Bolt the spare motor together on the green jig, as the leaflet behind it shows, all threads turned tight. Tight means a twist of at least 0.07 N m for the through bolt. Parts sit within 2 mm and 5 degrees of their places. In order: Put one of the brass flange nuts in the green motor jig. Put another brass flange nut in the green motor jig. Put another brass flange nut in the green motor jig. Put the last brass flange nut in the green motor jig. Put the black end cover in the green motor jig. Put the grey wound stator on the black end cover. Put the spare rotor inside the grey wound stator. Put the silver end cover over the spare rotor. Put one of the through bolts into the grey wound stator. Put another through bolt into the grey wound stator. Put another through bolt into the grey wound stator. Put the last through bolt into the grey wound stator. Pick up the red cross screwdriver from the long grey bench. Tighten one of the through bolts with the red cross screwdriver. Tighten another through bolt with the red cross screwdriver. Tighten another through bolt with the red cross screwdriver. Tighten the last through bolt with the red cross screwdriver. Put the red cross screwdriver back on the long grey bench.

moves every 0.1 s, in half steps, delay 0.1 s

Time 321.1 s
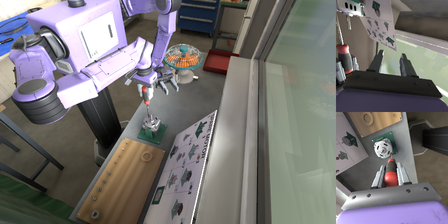C549 R475632386500600500407500538030e423574321 L505643406544506410590501544047e499558452

R496500501502354499500
R497500499502354499500e496548500
R497500499500354500500e496546500
R497500499500354500500e500550506
R497498499500352500500
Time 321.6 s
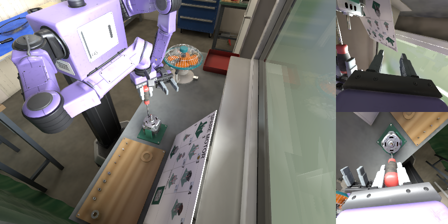C549 R475632386500600500425500434030e423584320 L505643406544506410590501544047e499558452

R499500498500352500500e498546507
R499500498500354500500
R499500498500354500500e498552511
R501500497502354499500
R501500497502362499500e497554516
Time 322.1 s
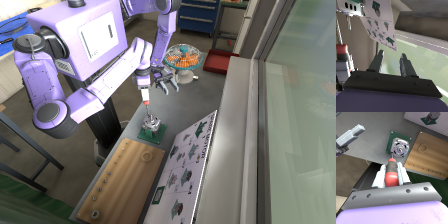C549 R475632385500600499525500403030e422594322 L505643406544506410590501544047e499558452

R501504497500404500500
R500506500500458500500
R499506503500534500500
R499504503500594500500e501470491
R499502503500632500500
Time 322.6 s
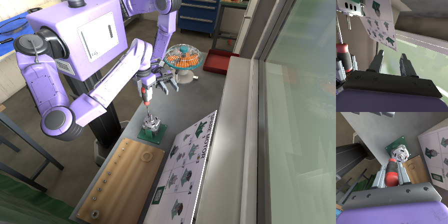C549 R475633385500600500574500432030e422601324 L505643406544506410590501544047e499558452

R499500503500646500500e501454487
R499500503500648500500
R501502502501650502500e500456489
R501500502501648502500
R501500502501648502500e502456495
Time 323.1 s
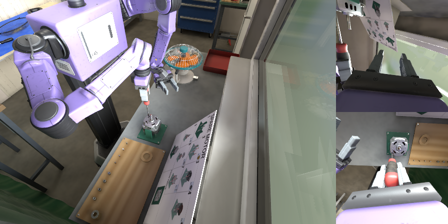C549 R475633386500600500478500403030e422590321 L505643406544506410590501544047e499558452

R501502502498648501500
R501502502499648503500e503456497
R503502501501648502500e504456500
R502502499501648502500e499462498
R502502499500650500500
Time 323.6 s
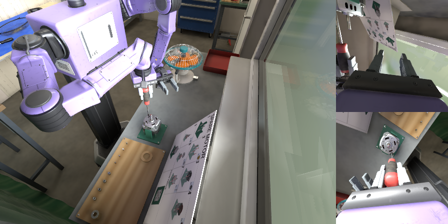C549 R475633386500600500403500478030e423580320 L505643406544506410590501544047e499558452

R502502499500650500500e501458502
R502502499498648501500
R502502499501648502500e502464506
R501502497501648502500
R501502497500648500500e497462503
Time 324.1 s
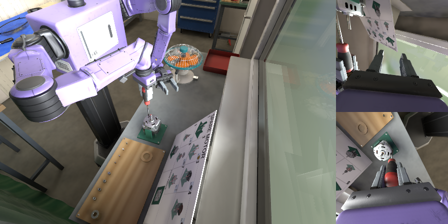C549 R476633386500600500438500578030e423570321 L505643406544506410590501544047e499558452

R499502496500648500500
R499502498498648501500e498458507
R499502498498648501500
R499502498499640503500e501458513
R499502498501600502500
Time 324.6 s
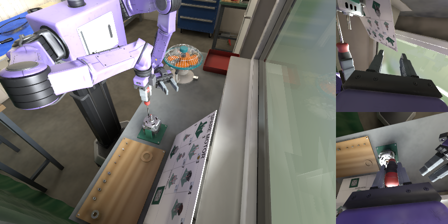C549 R476633385500600500543500590030e423561323 L505643406544506410590501544047e499558452

R499502498500552500500
hold
hold
hold
R500498500500490500500
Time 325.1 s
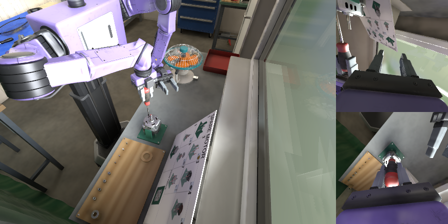C549 R475633385500600500578500562030e422557324 L505643406544506410590501544047e499558452

R500494500500476500500
R500494500500436500500e502522495
R501494502500396500500
R501498502500366500500e505546490
R501498502500356500500
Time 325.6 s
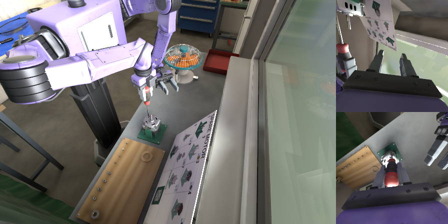C549 R476632385500600500555500584030e422559323 L505643406544506410590501544047e499558452

R501500502500354500500e503550490
R501500502500354500500
R499500503500354500500e502548493
R499500503500354500500
R497500503500354500500e500550494
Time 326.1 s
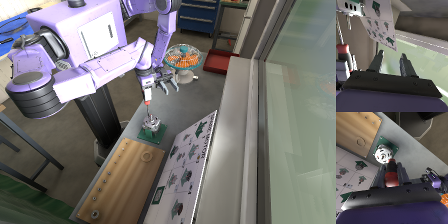C549 R476632385500600500450500587030e423569321 L505643406544506410590501544047e499558452

R497500503500354500500
R496500501502354499500e497546497
R498500501500354500500e500546500
R497498499500354500500
R497498499500354500500e498544501
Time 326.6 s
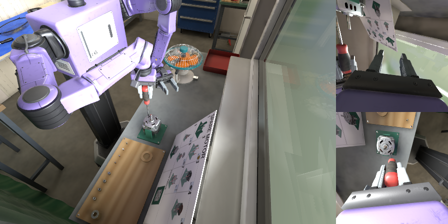C549 R475632386500600500400500495030e423579320 L505643406544506410590501544047e499558452

R497500499502354499500
R497500499502354499500e494548502
R497500499500354500500e498550507
R499500498500352500500
R499500498500352500500e497552510
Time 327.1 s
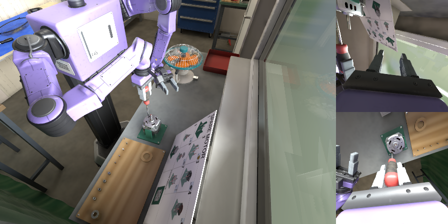C549 R475632385500600500460500408030e422589321 L505643406544506410590501544047e499558452

R501500497502354499500
R499500498502354499500e497552514
R501500497500362500500
R500504500500402500500
R500506500500458500500
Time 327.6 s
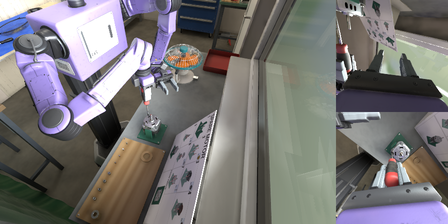C549 R475632385500600500563500423030e422600324 L505643406544506410590501544047e499558452

R499506503500534500500e500498500
R498504501500596500500
R499502503500634500500e501460487
R499500503500646500500
R499500503498648501500e504452488
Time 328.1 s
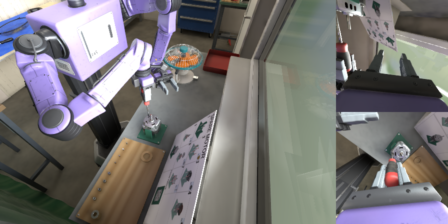C549 R475633385500600500543500410030e422598323 L505643406544506410590501544047e499558452

R501500502501648502500
R501500502501648502500e504456494
R501500502501648502500
R501500502498648501500e506456498
R501500502499648503500
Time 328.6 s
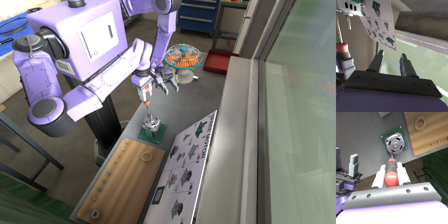C549 R475633386500600500438500422030e422587321 L505643406544506410590501544047e499558452

R503500501501648502500e504458500
R502500499501648502500
R502500499500648500500e499458498
R502500499500648500500
R502500499498648501500e504458505
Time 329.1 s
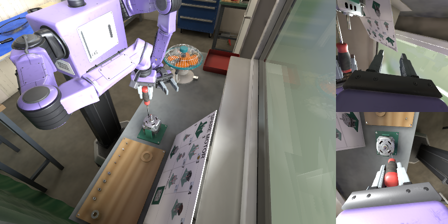C549 R475633386500600500402500522030e423577320 L505643406544506410590501544047e499558452

R502500499499650503500
R501502497499650503500e499462503
R501502497500650500500
R499500496500648500500e498458507
R499502496498648501500e498456507
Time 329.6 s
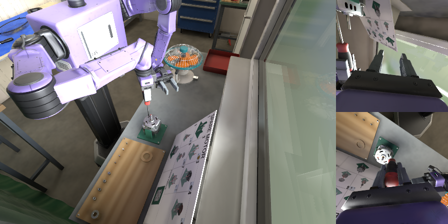C549 R476633386500600500478500598030e423568321 L505643406544506410590501544047e499558452

R499502496499648503500
R499502498499640503500e500456511
R499500498498600501500
R497500499498552501500
hold
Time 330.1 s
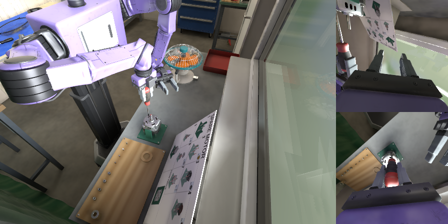C549 R476633385500600500573500569030e422558323 L505643406544506410590501544047e499558452

hold
hold
R500498500500492500500
R500494500500478500500
R500494500500438500500e500518496
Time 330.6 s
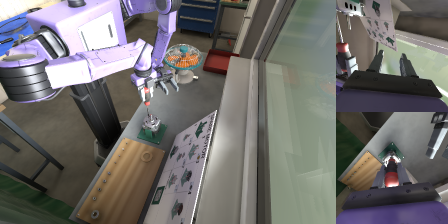C549 R475633385500600500576500565030e422558323 L505643406544506410590501544047e499558452

R501494502500396500500e501534491
R501498502500368500500
R501498502500358500500e503546490
R501500502500354500500
R500500504500354500500e504548494
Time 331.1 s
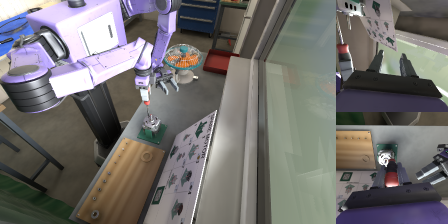C549 R476632385500600500504500600030e422564322 L505643406544506410590501544047e499558452

R500500504500354500500
R499500503500354500500e503550497
R498500501500354500500
R496500501500354500500e500550496
R496500501500354500500
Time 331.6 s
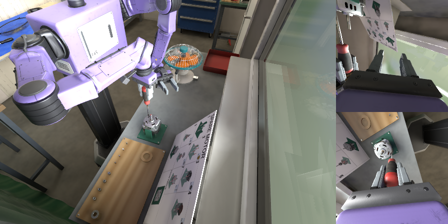C549 R475632386500600500412500548030e423574321 L505643406544506410590501544047e499558452

R496500501500352500500e501548502
R498500501500352500500
R497500499500354500500e496546500
R497500499500354500500e497550503
R497500499500354500500
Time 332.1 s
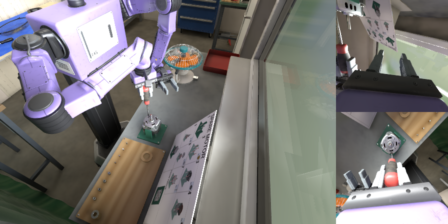C549 R475632386500600500418500443030e423584321 L505643406544506410590501544047e499558452

R497498499500354500500e498548507
R499498498500354500500
R499500498500354500500e497550510
R501500497500354500500
R501500497501354502500e497552514
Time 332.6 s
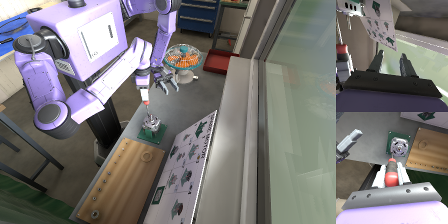C549 R475632385500600499514499401030e422594322 L505643406544506410590501544047e499558452

R501500497501362502500
R500504500500402500500
R500508500500458500500
R498506501500532500500e497498497
R498504501500592500500
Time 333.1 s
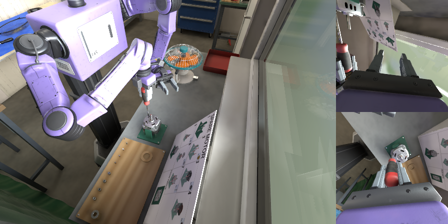C549 R475633385500600500577500436030e422602325 L505643406544506410590501544047e499558452

R498502501500630500500e501460485
R499500503501642502500
R499500503499644503500e503452486
R499500503499644503500
R501500502499644503500e503454490
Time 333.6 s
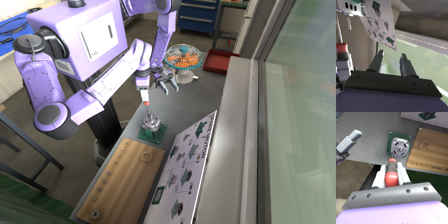C549 R475633385500600500503500400030e422595322 L505643406544506410590501544047e499558452

R501500502499646503500
R501500502501646502500e506458498
R501500502500646500500
R501500502498644501500e503458497
R503500501499644503500
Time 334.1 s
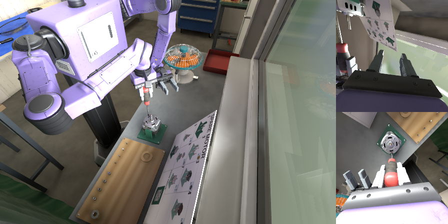C549 R475633386501600500408500461030e422585320 L505643406544506410590501544047e499558452

R502500499501644502500e502462499
R502500499501646502500
R501500497500646500500e501462502
R502500499499638503500
R502500499499596503500
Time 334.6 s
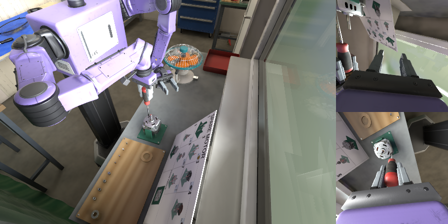C549 R475633386500600500416500555030e423575320 L505643406544506410590501544047e499558452

R500500500499550503500
hold
R499500498500504500500
hold
hold
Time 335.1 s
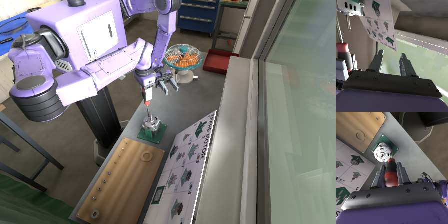C549 R476633386500600500446500584030e423571321 L505643406544506410590501544047e499558452

R500500500500522500500e500502500
R500500500498540501500
R500500500498538501500
R500500500500522500500
hold
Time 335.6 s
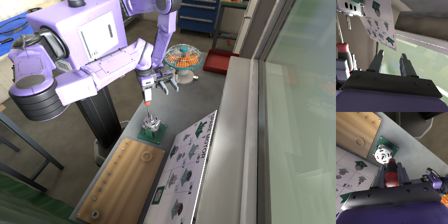C549 R476633386500600500462500592030e423570321 L505643406544506410590501544047e499558452

hold
hold
R500500500500522500500
R499500498500540500500
R499500498500540500500
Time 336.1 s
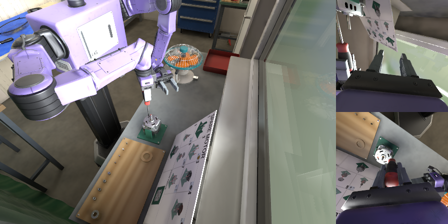C549 R476633386500600500469500595030e423570321 L505643406544506410590501544047e499558452

hold
hold
hold
hold
R500500500498522501500e503500501
R500500500498540501500
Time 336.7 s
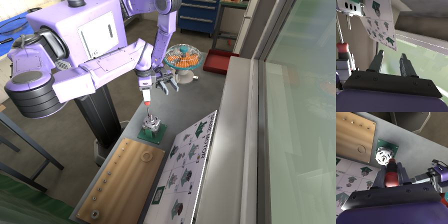C549 R476633385500600500482500598030e423568321 L505643406544506410590501544047e499558452

R500500500498538501500
R500500500500524500500
hold
hold
hold
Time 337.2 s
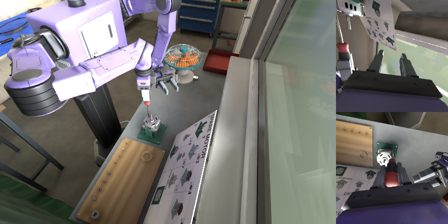C549 R476633385500600500500500600030e423567321 L505643406544506410590501544047e499558452

R499500498500524500500
R499500498500542500500
R499500498500542500500
hold
R500500500498514501500
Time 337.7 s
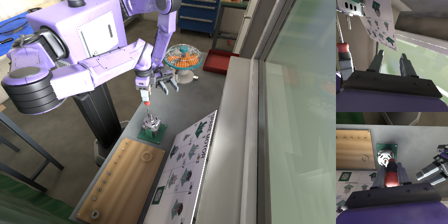C549 R476633385500600500516500599030e422565322 L505643406544506410590501544047e499558452

Re502506499
hold
hold
hold
hold
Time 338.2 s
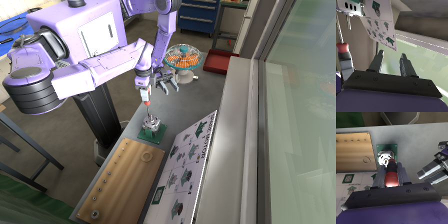C549 R476633385500600500520500598030e423565322 L505643406544506410590501544047e499558452

hold
hold
R499502498
hold
hold
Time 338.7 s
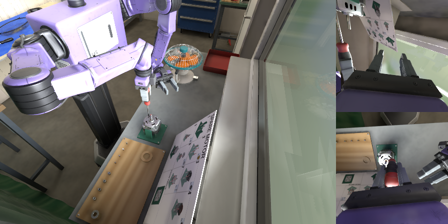C549 R476633385500600500520500598030e423565322 L505643406544506410590501544047e499558452

R501502497500526500500
R501502497500544500500
R501502497498542501500
hold
hold
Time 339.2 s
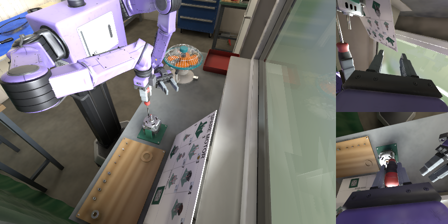C549 R476633385500600500535500594030e422564322 L505643406544506410590501544047e499558452

hold
hold
hold
R499502498500522500500
R499502498500536500500
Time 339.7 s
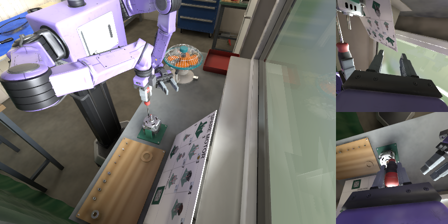C549 R476633385500600500537500593030e423563322 L505643406544506410590501544047e499558452

R499502498498534501500
R502502499498522501500
Re502504499
R501502497
hold
